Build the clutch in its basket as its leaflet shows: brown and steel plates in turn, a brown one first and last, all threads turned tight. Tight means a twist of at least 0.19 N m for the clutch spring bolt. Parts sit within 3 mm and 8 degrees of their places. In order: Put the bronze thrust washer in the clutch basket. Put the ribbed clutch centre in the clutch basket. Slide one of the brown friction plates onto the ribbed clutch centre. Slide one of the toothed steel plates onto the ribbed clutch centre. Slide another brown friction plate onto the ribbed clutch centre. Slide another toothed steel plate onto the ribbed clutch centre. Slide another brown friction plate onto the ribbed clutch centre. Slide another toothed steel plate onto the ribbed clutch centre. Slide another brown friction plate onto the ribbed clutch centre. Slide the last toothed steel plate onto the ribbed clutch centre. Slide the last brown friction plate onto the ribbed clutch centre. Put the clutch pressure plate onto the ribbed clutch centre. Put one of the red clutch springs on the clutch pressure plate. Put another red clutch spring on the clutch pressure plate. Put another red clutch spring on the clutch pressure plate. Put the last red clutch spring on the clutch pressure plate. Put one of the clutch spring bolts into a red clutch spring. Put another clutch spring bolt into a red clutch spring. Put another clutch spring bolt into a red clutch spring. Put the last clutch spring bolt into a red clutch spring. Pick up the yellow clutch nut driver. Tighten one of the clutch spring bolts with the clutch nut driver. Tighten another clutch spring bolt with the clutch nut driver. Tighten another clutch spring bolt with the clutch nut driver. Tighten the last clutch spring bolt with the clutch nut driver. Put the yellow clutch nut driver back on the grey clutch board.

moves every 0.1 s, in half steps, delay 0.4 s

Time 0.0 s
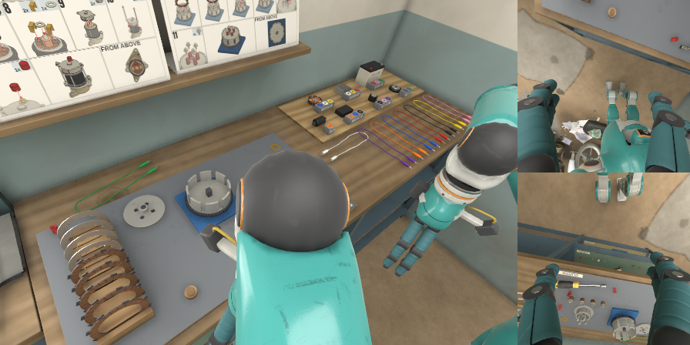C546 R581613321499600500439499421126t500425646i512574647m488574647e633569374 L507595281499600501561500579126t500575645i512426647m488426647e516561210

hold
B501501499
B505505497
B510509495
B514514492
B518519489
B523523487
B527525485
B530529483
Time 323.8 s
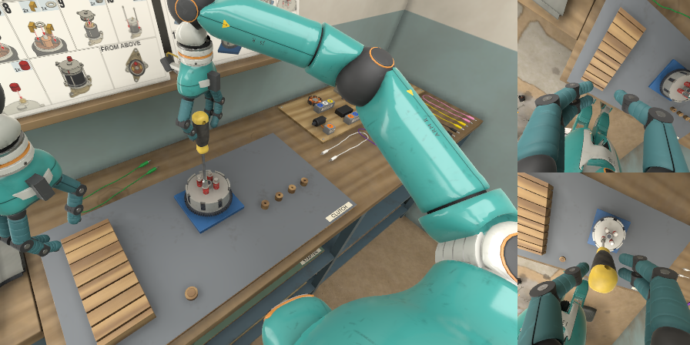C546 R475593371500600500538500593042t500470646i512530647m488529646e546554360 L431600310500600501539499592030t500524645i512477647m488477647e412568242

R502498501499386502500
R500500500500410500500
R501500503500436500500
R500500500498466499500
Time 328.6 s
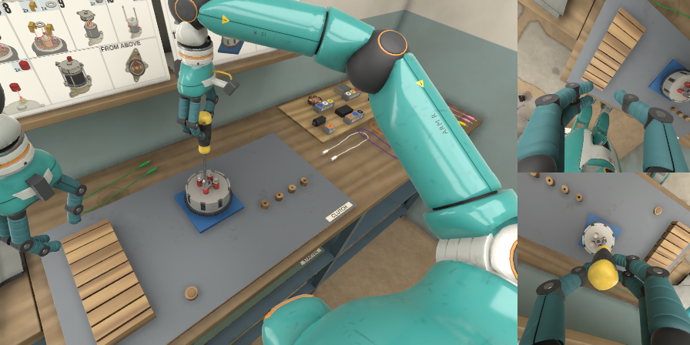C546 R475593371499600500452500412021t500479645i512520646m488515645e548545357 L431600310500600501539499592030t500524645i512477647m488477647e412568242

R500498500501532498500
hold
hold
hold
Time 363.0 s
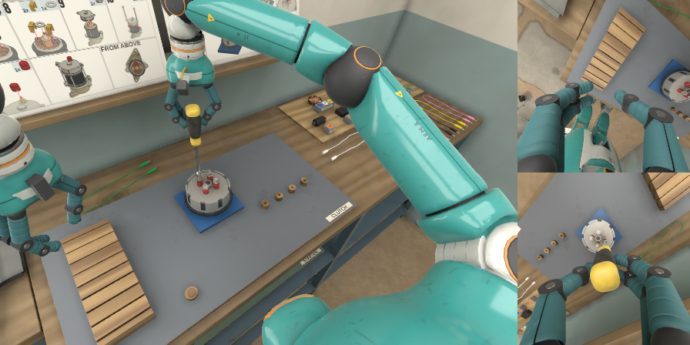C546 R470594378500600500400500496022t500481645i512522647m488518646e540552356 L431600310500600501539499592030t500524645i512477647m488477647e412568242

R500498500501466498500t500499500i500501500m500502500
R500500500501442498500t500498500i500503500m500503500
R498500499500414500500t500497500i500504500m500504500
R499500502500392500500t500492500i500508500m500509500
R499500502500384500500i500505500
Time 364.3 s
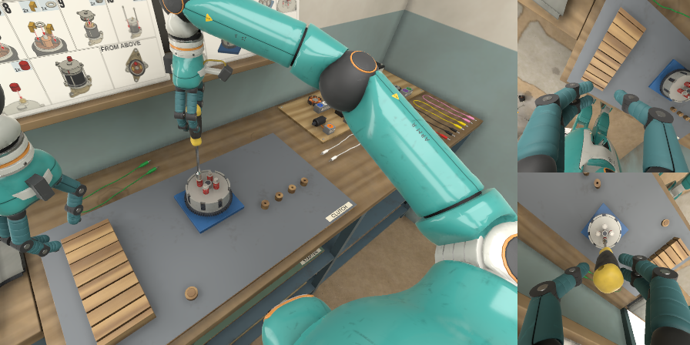C546 R470593378500600500501500400042t500470645i512529647m488528646e539554356 L431600310500600501539499592030t500524645i512477647m488477647e412568242

R498498499500380500500
R499500497500380500500
R501500498498382499500
R499500497498382499500
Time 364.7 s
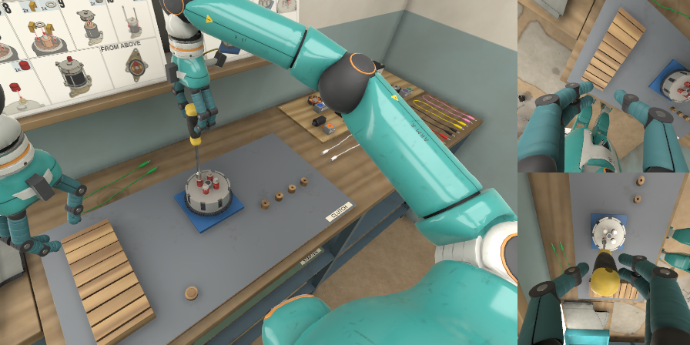C546 R470594378500600500577500437042t500470645i512529647m488529646e539555356 L431600310500600501539499592030t500524645i512477647m488477647e412568242

R501500498499382502500
R501500498499380502500
R503500499498382499500
R501500498498382499500
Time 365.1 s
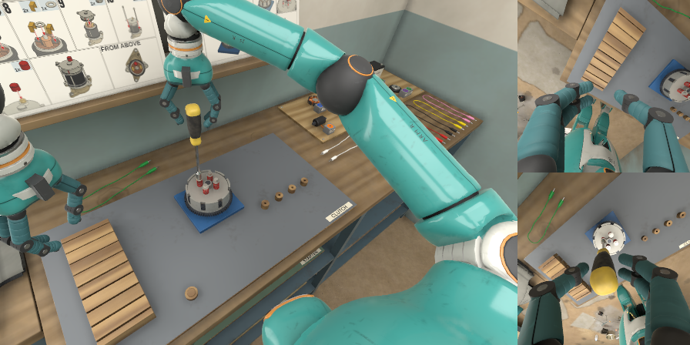C546 R470593378500600500598500520042t500470645i512529647m488529646e538556356 L431600310500600501539499592030t500524645i512477647m488477647e412568242

R501498498500382500500
R502498501500382500500
R504500502500380500500
R502500501498382499500
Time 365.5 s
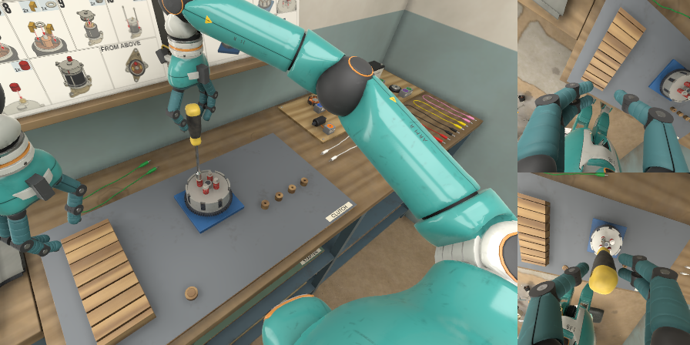C546 R470593377500600500546500589042t500470645i512529647m488529646e538556356 L431600310500600501539499592030t500524645i512477647m488477647e412568242

R502500501498388499500
R500500500498408499500
R499500502500436500500
R500500500500466500500
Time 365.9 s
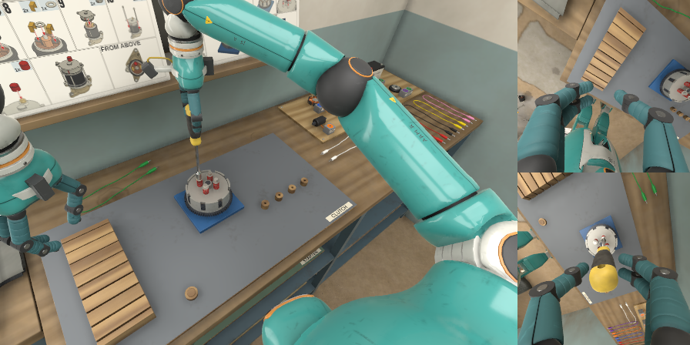C546 R470593377500600500460500592042t500470645i512529647m488529646e539557357 L431600310500600501539499592030t500524645i512477647m488477647e412568242

hold
hold
hold
hold
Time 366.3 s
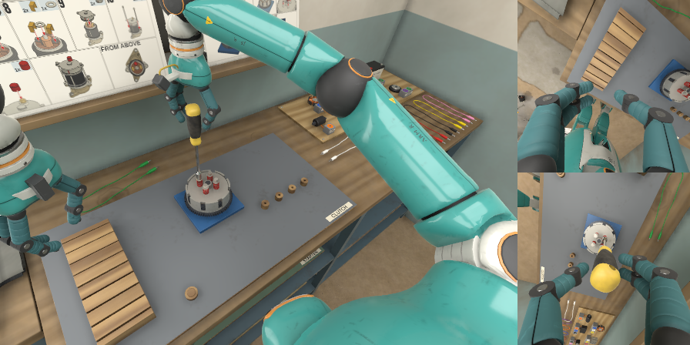C546 R470593377500600500411500546042t500470645i512529647m488529646e538557357 L431600310500600501539499592030t500524645i512477647m488477647e412568242

hold
R499500502
hold
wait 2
R498500499499500502500t500505500i500495500m500496500
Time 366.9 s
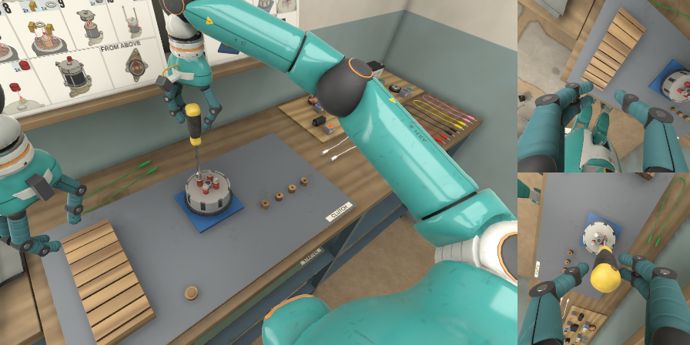C546 R470593377501600500409500542042t500470645i512529647m488529646e538557357 L431600310500600501539499592030t500524645i512477647m488477647e412568242

R498500499499502502500
Rt500505500i500495500m500496500
R500502500500504500500t500505500i500495500m500496500
R500502500500516500500t500505500i500495500m500496500
R500500500500536500500t500505500i500495500m500496500
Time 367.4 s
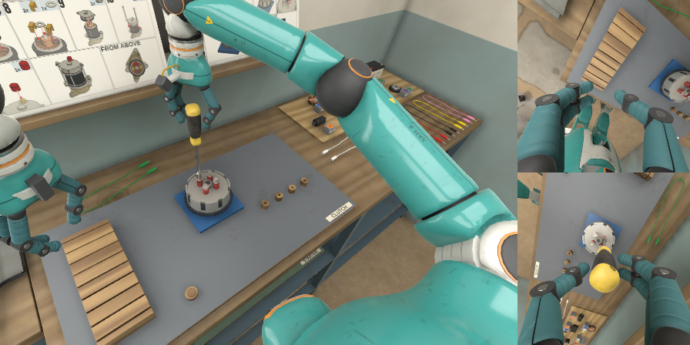C546 R470593378500600500409500542038t500472645i512527647m488527646e538557357 L431600310500600501539499592030t500524645i512477647m488477647e412568242

R498500499500568500500t500499500i500499500m500496500
R499500497502596501500t500499500m500496501
R499500497502608501500t500502499i500498499m500501500
R498500499500612500500t500508498i500495499m500499499
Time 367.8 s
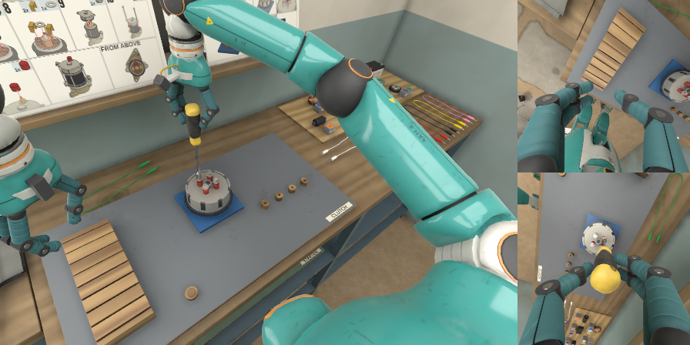C546 R470593377500600500414500551028t500478646i512522647m488522646e538558357 L431600310500600501539499592030t500524645i512477647m488477647e412568242

R497500501500614500500t500512497i500492498m500495498
R498500499500614500500t500513496i500490497m500491497
R498500499500612500500i500489497
R499500502502612501500
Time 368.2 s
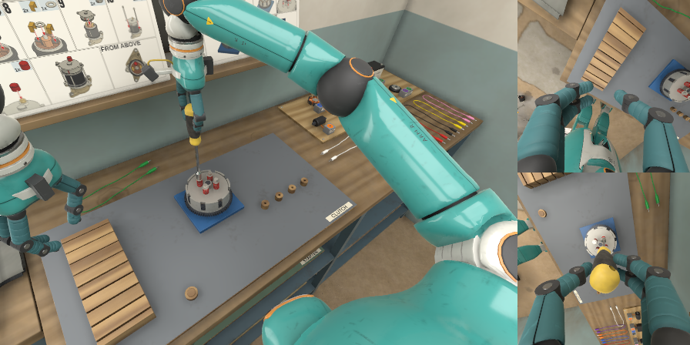C546 R470593377500600500467500594027t500477646i512521647m488521647e539557357 L431600310500600501539499592030t500524645i512477647m488477647e412568242

R499500502503612499500
R499500502500614500500
R499502502500614500500
R499502502500612500500
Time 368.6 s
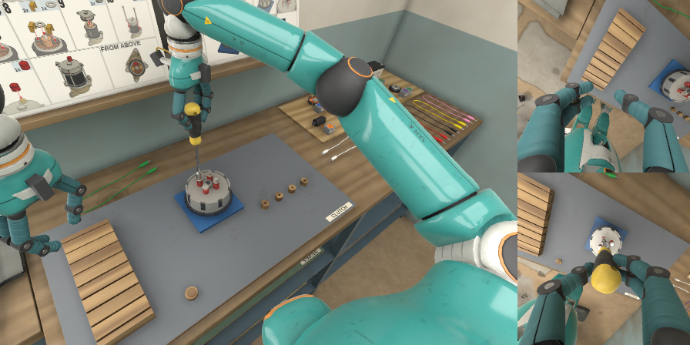C546 R469594377500600500549500587024t500479645i512521647m488520646e538557356 L431600310500600501539499592030t500524645i512477647m488477647e412568242

R499502502500612500500
R501502503503614499500e502490496
R501502503503614499500
R501502503500612500500
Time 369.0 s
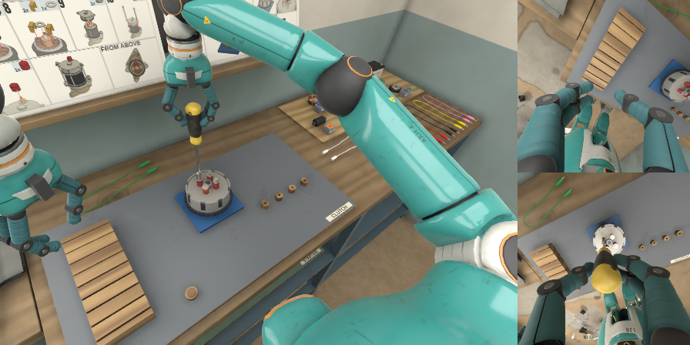C546 R469594378500600500598500521024t500479645i512521647m488520646e538556356 L431600310500600501539499592030t500524645i512477647m488477647e412568242

R501502503500612500500
R502502501500614500500
R502502501502612501500
R502502501502612501500
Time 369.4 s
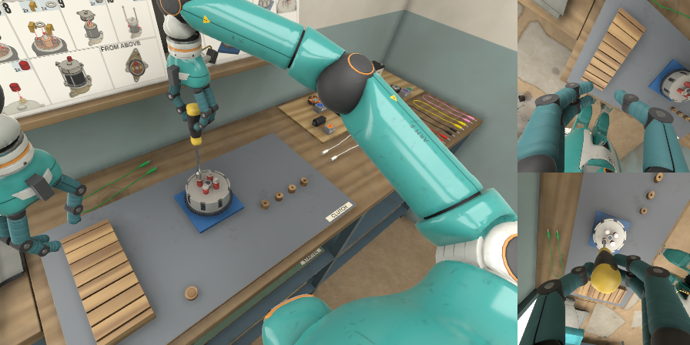C546 R469594378500600500581500441024t500479645i512521647m488520646e538555355 L431600310500600501539499592030t500524645i512477647m488477647e412568242

R502502501500612500500
R502502501500612500500
R502502501501612498500
R503502499501614498500
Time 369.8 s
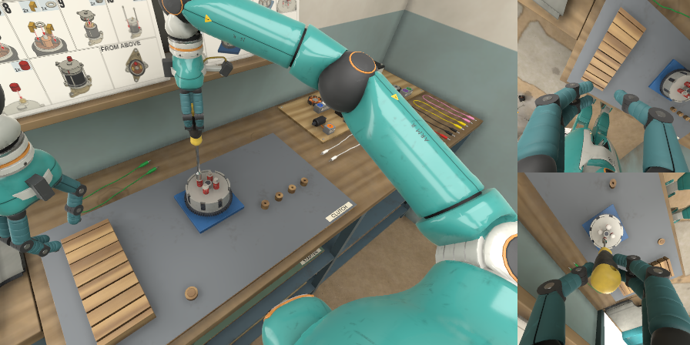C546 R470594378500600500510500400024t500479645i512521647m488520646e538554355 L431600310500600501539499592030t500524645i512477647m488477647e412568242

R501502498502612501500
R501502498502610501500
R500502500500588500500
R500502500500560500500
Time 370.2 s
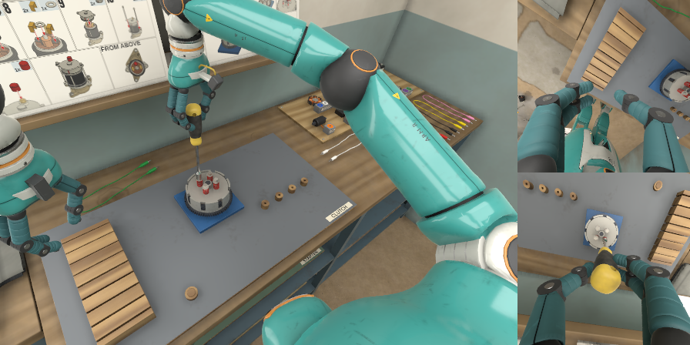C546 R470594378500600499432500426024t500479645i512521647m488520646e539553355 L431600310500600501539499592030t500524645i512477647m488477647e412568242

R501502498501530498500
R500502500501510498500
R500502500
hold
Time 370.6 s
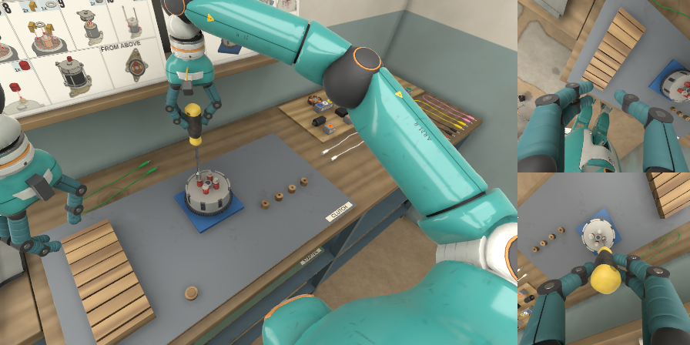C546 R470594378499600500401499489024t500479645i512521647m488520646e540552355 L431600310500600501539499592030t500524645i512477647m488477647e412568242

R502502501500498500500t500509497i500492497m500494498
R500502500500494500500t500503499i500497499m500498499
R500502500500486500500t500499500i500501500m500501500
R499502502500464500500t500498500i500502500m500502500
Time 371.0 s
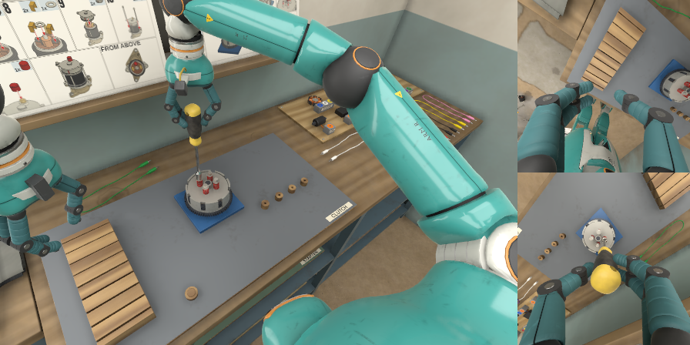C546 R470594378500600500400500498024t500479645i512521647m488520646e540552355 L431600310500600501539499592030t500524645i512477647m488477647e412568242

R499502502498440499500t500497500i500503500m500503500
R499502502498414499500t500496500i500504500m500504500
R497500501500394500500t500493500i500506500m500507500
R499498502500384500500
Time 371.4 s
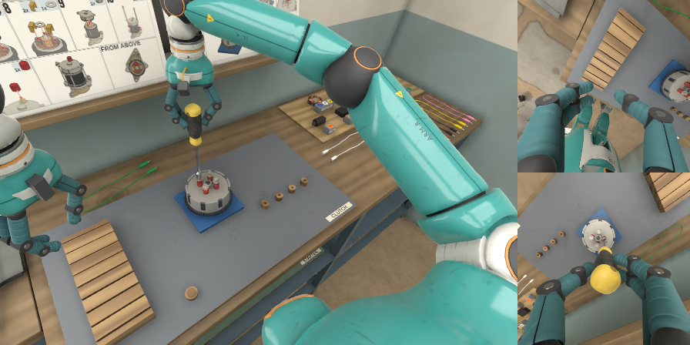C546 R470594378500600500401500490027t500478645i512522647m488521646e540552355 L431600310500600501539499592030t500524645i512477647m488477647e412568242

R500500500500382500500
R497500501498382499500m500501501
R497500501498382499500
R496500498497380501500
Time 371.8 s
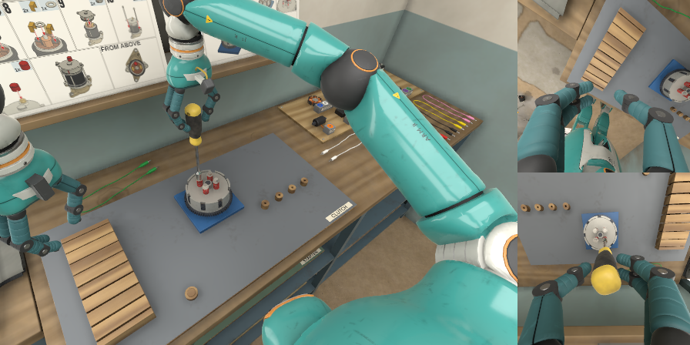C546 R470594378500600500429500429038t500472646i512527647m488527646e539553356 L431600310500600501539499592030t500524645i512477647m488477647e412568242

R498500499499380502500
R498500499500382500500
R498500499500380500500
R498502499500380500500
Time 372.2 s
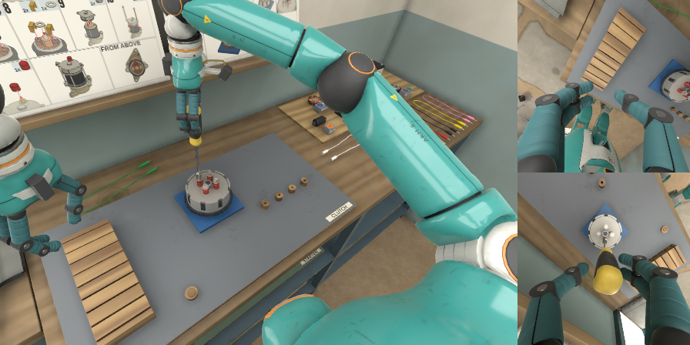C546 R470594378500600500510500401042t500470645i512529647m488529647e538554355 L431600310500600501539499592030t500524645i512477647m488477647e412568242

R501500498500380500500
R501500498498382499500
R501500498498382499500
R499502497500380500500
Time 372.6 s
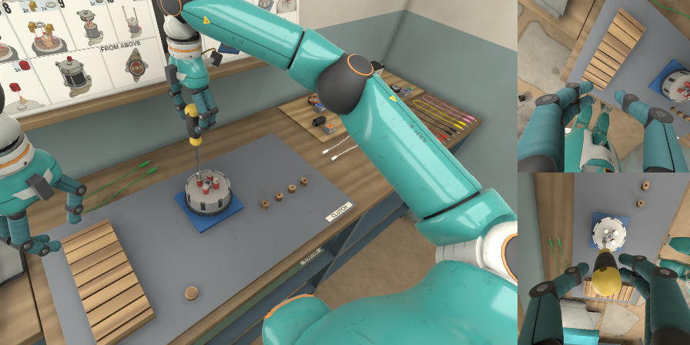C546 R469594378500600500584500446042t500470645i512529647m488529647e538555355 L431600310500600501539499592030t500524645i512477647m488477647e412568242

R501500498500382500500
R501500498498382499500
R501500498498382499500
R500500500497380501500
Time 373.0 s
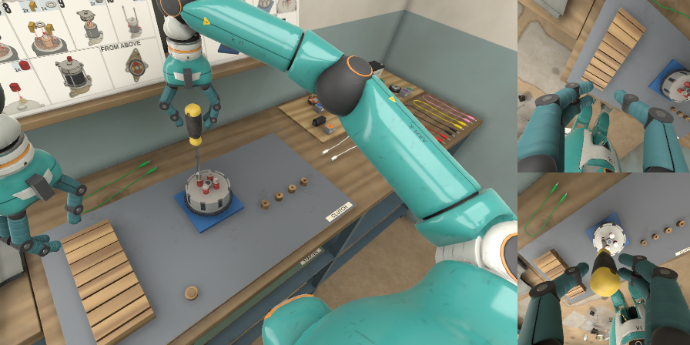C546 R469594377500600500595500531042t500470645i512529647m488529647e538556356 L431600310500600501539499592030t500524645i512477647m488477647e412568242

R502500501499380502500
R504500502500382500500
R502500501500382500500
R500500500498380499500
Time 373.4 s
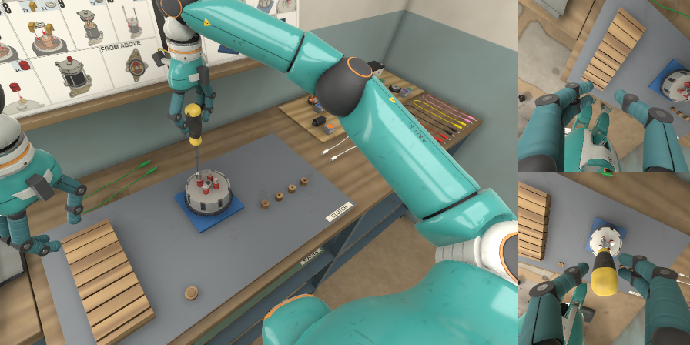C546 R469594377500600500536500593042t500470645i512529647m488529647e538557356 L431600310500600501539499592030t500524645i512477647m488477647e412568242

R502500501498386499500
R502500501500408500500
R502500501500436500500
R500500500500468500500
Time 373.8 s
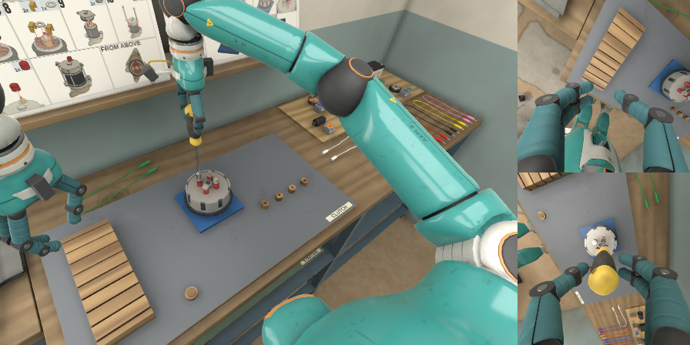C546 R470594377499600500451499587042t500470645i512529647m488529647e539557357 L431600310500600501539499592030t500524645i512477647m488477647e412568242

R500502500500490500500
hold
R500500500
Rt500504500i500495500m500495500
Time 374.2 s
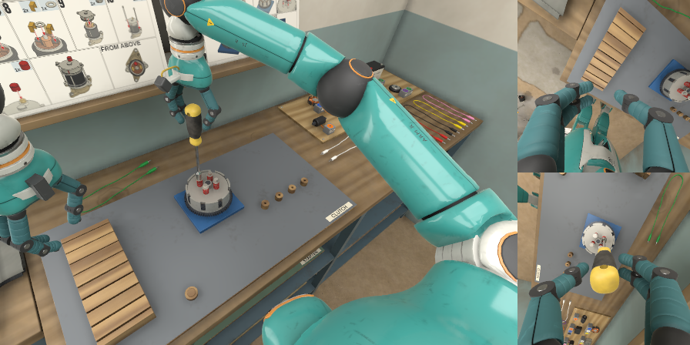C546 R470594377500600500410500543042t500470645i512529647m488529647e539558357 L431600310500600501539499592030t500524645i512477647m488477647e412568242

Rt500505500m500494500
R503500499501502498500t500505500i500495500m500494500
Rt500505500i500495500m500494500
R502500501500506500500t500505500i500495500m500494500
R500500500500518500500t500505500i500495500m500494500
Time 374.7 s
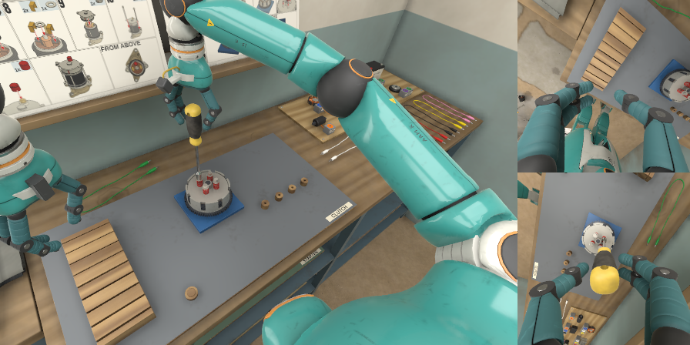C546 R470594377500600500409500542041t500470645i512528647m488528647e539558357 L431600310500600501539499592030t500524645i512477647m488477647e412568242

R500500500500534500500t500501500i500499500m500498500
R498500499500566500500t500505498i500496498m500496498
R498500499500596500500t500510496i500493497m500493497
R498500499500610500500t500513495i500491497m500490496
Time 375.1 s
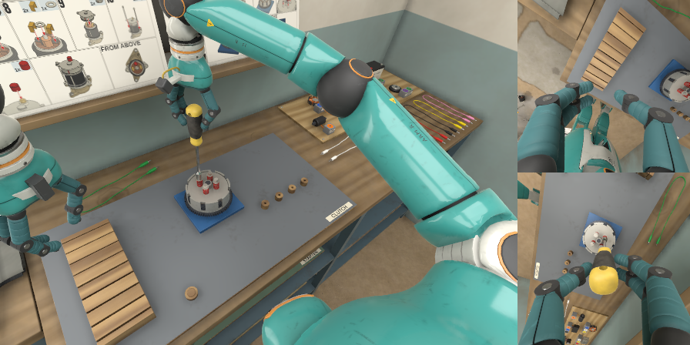C546 R471594377500600500410500544028t500476646i512522647m488521647e539558357 L431600310500600501539499592030t500524645i512477647m488477647e412568242

R498500499502612501500t500512496m500491497
R498498499502614501500i500491497m500491497
R498498499502614501500
R498498499500612500500
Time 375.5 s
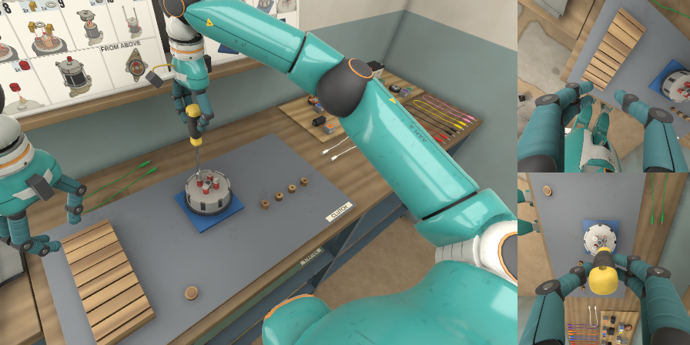C546 R470594377500600500440500580026t500477645i512521646m488519647e539558357 L431600310500600501539499592030t500524645i512477647m488477647e412568242

R500498500500612500500
R499498502502614501500
R499498502502612501500
R499498502500612500500
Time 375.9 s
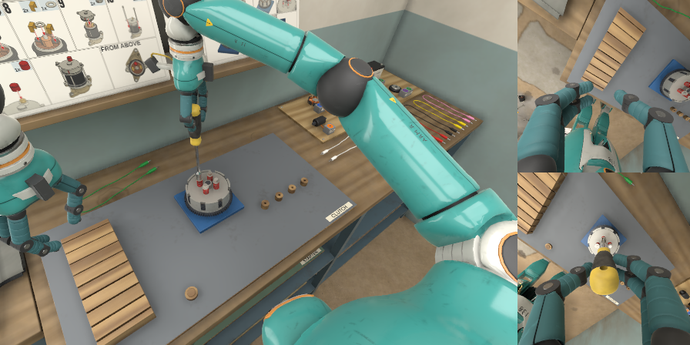C546 R470594377500600500520500598025t500478645i512521646m488519647e539557357 L431600310500600501539499592030t500524645i512477647m488477647e412568242

R499498502500612500500
R499498502501612498500
R502498501503614499500
R502498501503612499500
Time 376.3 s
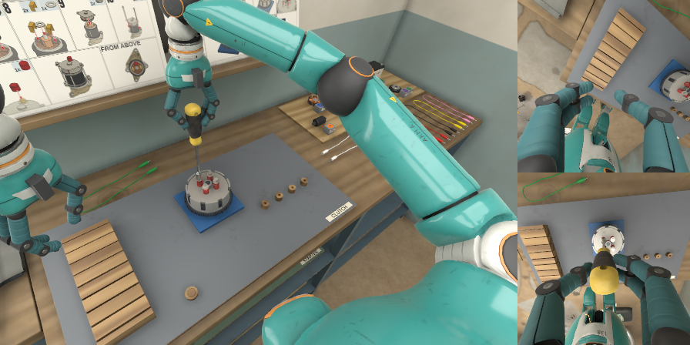C546 R470594377500600500586500550025t500478645i512521646m488519647e539557357 L431600310500600501539499592030t500524645i512477647m488477647e412568242

R502498501500612500500
R502498501500612500500e502488496
R502498501500614500500
R502498501502612501500
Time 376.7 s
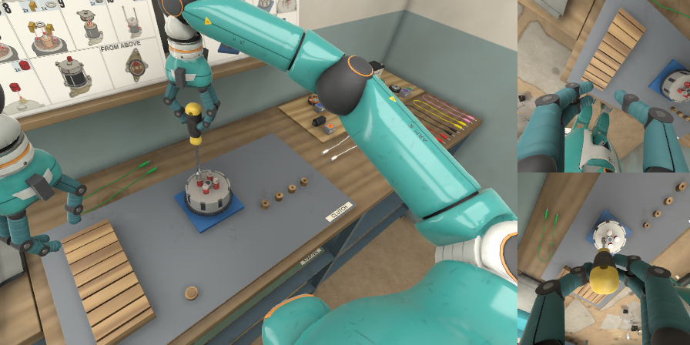C546 R470594378500600500595500469025t500478645i512521646m488519647e538556356 L431600310500600501539499592030t500524645i512477647m488477647e412568242

R502498501503614499500
R502498501501612498500
R503498499500614500500
R503498499502612501500
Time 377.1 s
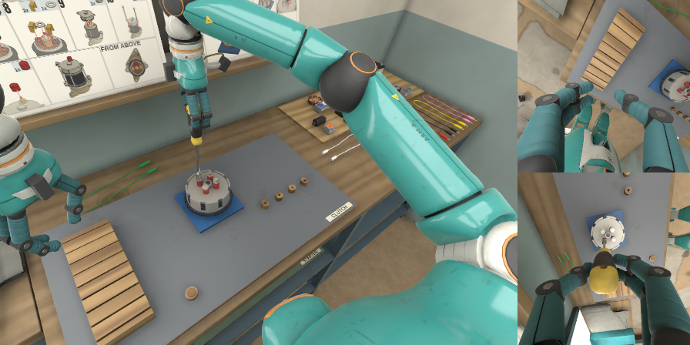C546 R470594378500600500541500409025t500478645i512521646m488519647e539554356 L431600310500600501539499592030t500524645i512477647m488477647e412567242

R503498499502612501500
R501498498500612500500
R501498498500608500500
R501498498500586500500
